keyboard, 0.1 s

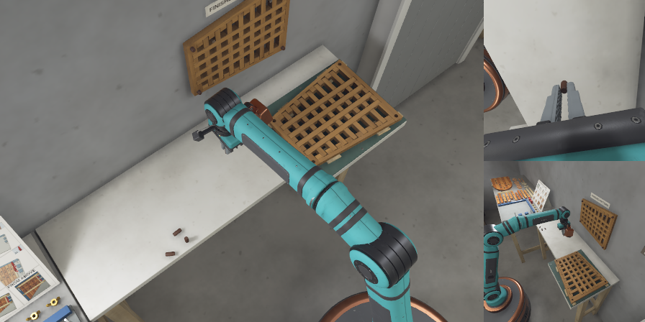R -62 1317 728, 0 100 0, -61 0 79, 11. Camera 1419, -1 89 46, 100 1 0

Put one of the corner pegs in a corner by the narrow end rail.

> d17 r3 w15 x11
